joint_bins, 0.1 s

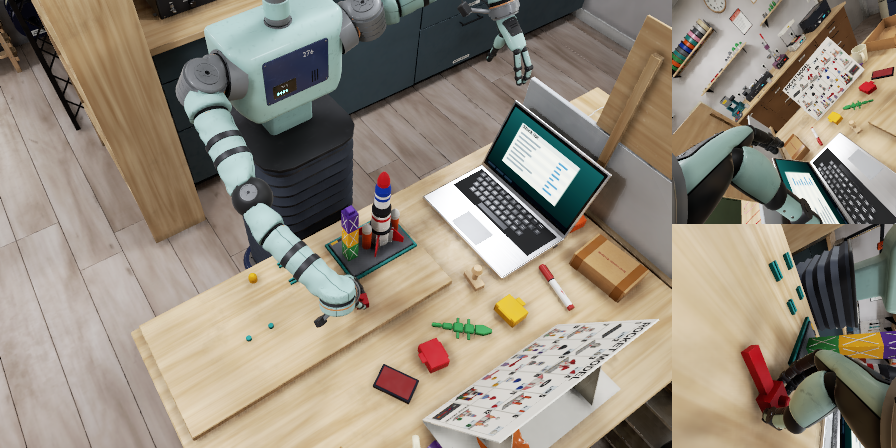R joints 67 23 -58 27 142 -108 -127, 551 -137 38, 28 40 -87, -92 36 -14, 24, tips 12 18 104, 18 55 105, 3 55 105. L joints 83 95 -47 111 123 -101 71, 438 340 440, 0 0 -100, -100 0 0, 81, tips 13 10 103, 18 -89 104, 3 -90 105. Torso joints 352. Base. Camera 1097 -550 1254, -51 32 -80, 56 83 -2

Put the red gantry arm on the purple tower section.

128 128 128 128 128 128 128 30 128 128 128 128 129 128 128 128 128 128 128 128 128 128 128 128 255 128 128 128 128 128 128 128 128 128 128 128 128 128
